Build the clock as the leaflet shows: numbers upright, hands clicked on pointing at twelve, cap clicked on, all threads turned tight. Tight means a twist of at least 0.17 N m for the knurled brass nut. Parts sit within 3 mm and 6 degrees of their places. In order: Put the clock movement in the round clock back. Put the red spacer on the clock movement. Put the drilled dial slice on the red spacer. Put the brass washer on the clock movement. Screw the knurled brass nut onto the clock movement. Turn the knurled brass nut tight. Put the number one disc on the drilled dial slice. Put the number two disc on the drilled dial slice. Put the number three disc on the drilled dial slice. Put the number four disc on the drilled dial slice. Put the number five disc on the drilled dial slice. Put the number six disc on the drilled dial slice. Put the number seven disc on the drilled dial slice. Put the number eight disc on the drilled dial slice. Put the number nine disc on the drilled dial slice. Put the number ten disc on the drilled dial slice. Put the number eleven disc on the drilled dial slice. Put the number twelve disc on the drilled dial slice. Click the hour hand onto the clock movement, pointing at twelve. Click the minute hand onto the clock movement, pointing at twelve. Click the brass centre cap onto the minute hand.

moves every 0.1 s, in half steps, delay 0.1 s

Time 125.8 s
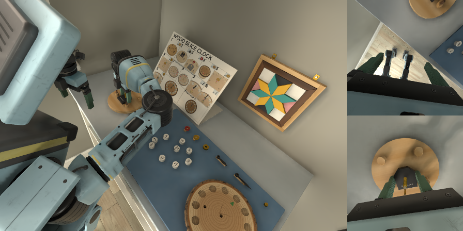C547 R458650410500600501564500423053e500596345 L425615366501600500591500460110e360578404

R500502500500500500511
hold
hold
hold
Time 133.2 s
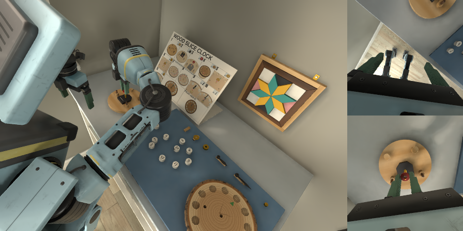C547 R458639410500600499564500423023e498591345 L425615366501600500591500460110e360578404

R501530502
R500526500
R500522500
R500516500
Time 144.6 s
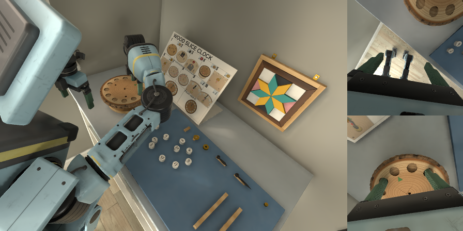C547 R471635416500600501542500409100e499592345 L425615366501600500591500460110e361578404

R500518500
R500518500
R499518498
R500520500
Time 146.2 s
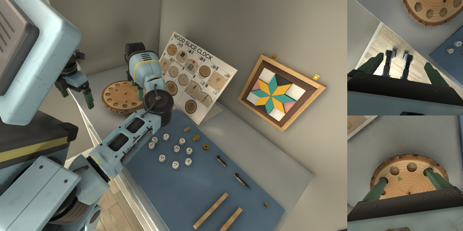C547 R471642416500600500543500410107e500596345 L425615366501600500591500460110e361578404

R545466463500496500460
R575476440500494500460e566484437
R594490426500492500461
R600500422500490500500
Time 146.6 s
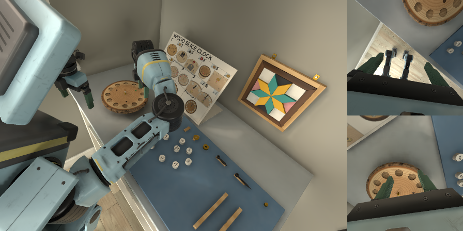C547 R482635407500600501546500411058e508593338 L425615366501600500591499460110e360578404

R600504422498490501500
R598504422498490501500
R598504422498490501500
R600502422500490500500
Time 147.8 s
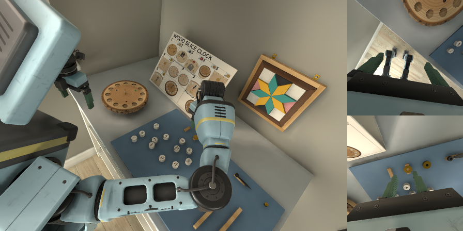C547 R543642360499600500563501423040e534601285 L425615366501600500591500460110e360578404

R503520497
hold
hold
hold
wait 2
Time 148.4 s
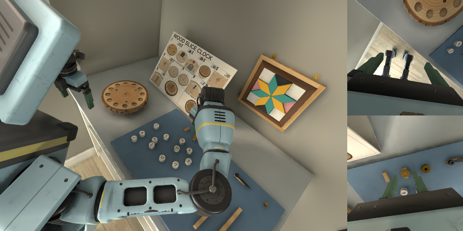C547 R544646359500600500564500423040e534603283 L425615366501600500591500460110e360578404

hold
R500508500
R499516498
R499522498
R500524500
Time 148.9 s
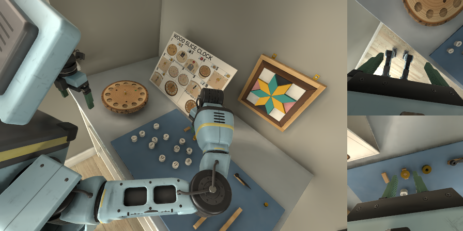C547 R544648359500600500564500423040e534603283 L425615366501600500591500460110e360578404

R500516500
R500506500500500500460
hold
hold
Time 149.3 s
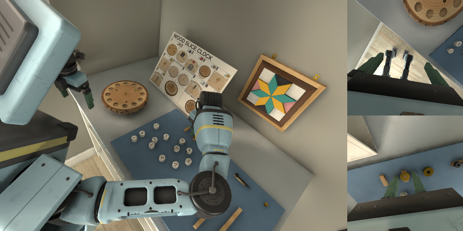C547 R544651359500600500564500423027e534604283 L425615366501600500591500460110e360578404

hold
R500496500
R500482500e500486500
R496462501
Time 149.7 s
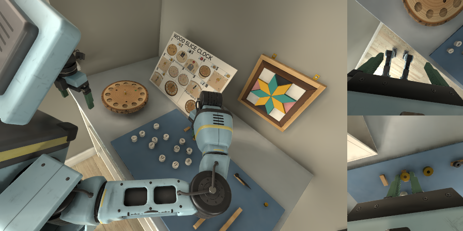C547 R544650359500600500564500423025e534604283 L425615366501600500591500460110e360578404

R486432508
R471414518
R442430534498500501500
R415456551
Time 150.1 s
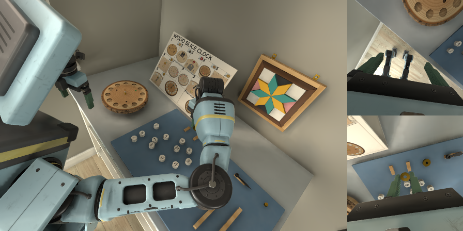C547 R539635361500600500564500423025e533599286 L425615366501600500591500460110e361578404

R401480561
R396494563e484482562
R396502563
R396500563
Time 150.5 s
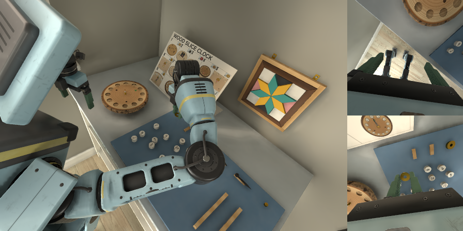C547 R518631374500600499564499423025e531595299 L425615366501600500591500460110e361578404

R396502563
R396500565
R396500563e457486582
R396500563e450486580
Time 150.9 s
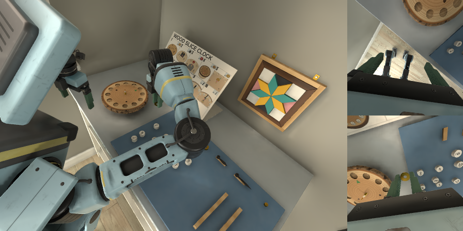C547 R495631388500600499564499423025e524593316 L425615366500600500591500460110e361578404

R396500563e442488581
R396500563500498500500e438492576
R398500562e429490575
R404500557e428492567
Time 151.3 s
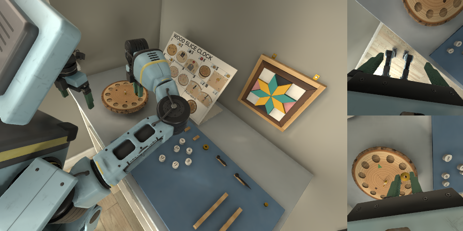C547 R472631402500600499564499423025e511590334 L425616366500600500591500460110e361578404

R425504545e442496549
R450508531
R476504516
hold
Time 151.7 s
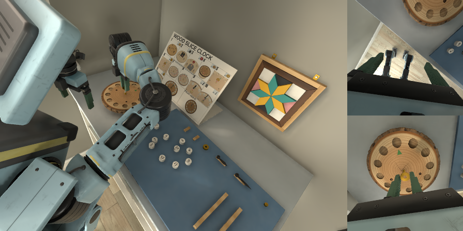C547 R458632410500600499564499424025e498590345 L425615366501600500591500460110e361578404

R500500500
hold
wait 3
R502502499
R502508499
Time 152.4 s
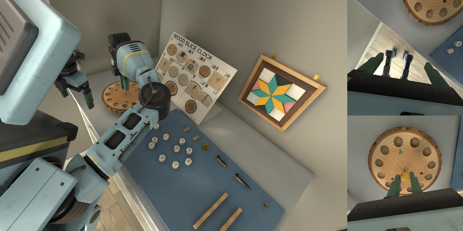C547 R457632410500600499564500424025e497590346 L425615366501600500591500460110e361578404

R501522502
R501532502
R500532500
R500528500
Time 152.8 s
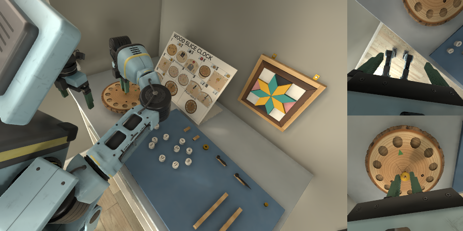C547 R458637411500600499564499424025e498592346 L425615366501600500591500460110e361578404

R500524500
R500516500
R500508500
hold
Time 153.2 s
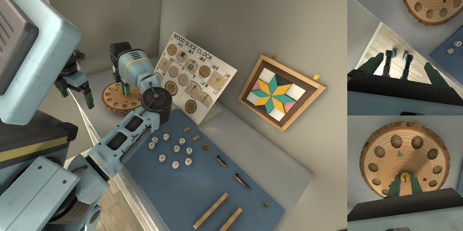C547 R458642411500600499564500424025e499594346 L425615366501600500591500460110e360578404

hold
R500502500500500500510
hold
hold
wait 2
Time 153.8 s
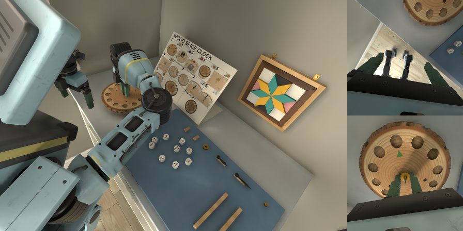C547 R458642411500600500564500424026e499595346 L425615366501600500591500460110e361578404

hold
R500482500
R500448500
R520434486500498500503
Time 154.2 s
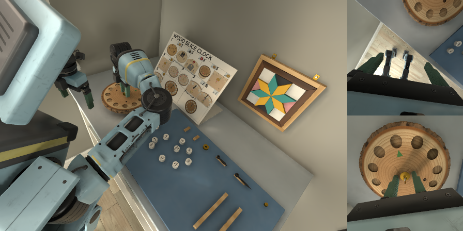C547 R458641410500600499564500424035e499594346 L425616366501600500591500460110e361578404

R555448461500496500500
R588472444500494500500
R601492434500492500500e578502424
R604502431500492500500e575504417
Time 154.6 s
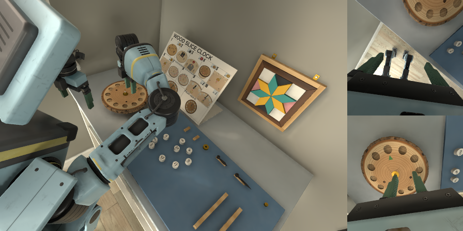C547 R469630403500600500566500425038e507590338 L425615366501600500591499460110e360578404

R607502428498492501500
R608502429498492501500
R606502430500492500500
R606502430500492500500
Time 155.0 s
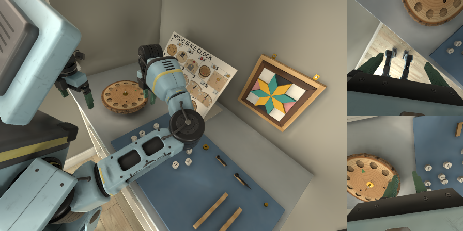C547 R492630388500600500571500430038e522592319 L425615366501600500591499460110e360578404

R606502430500492500500e536512412
R606504430497492499500e528508414
R605504428497492499500
R606504430500492500500
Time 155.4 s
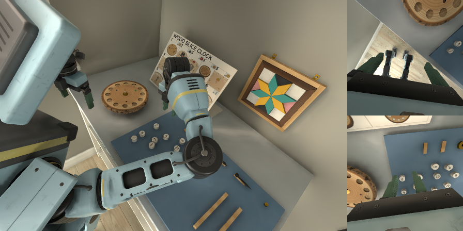C547 R515631373500600500575500434038e530595300 L425615366501600500591499460110e360578404

R606502430500492500500
R604504431499492498500
R602510432499492498500
R590524441500494500500
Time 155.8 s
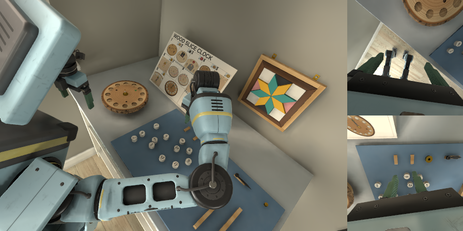C547 R538631358500600500579500439038e533599284 L425615366501600500591499460110e360578404

R569546456500494500500
R543558472
R521556487e501510480
R507540495e500504489
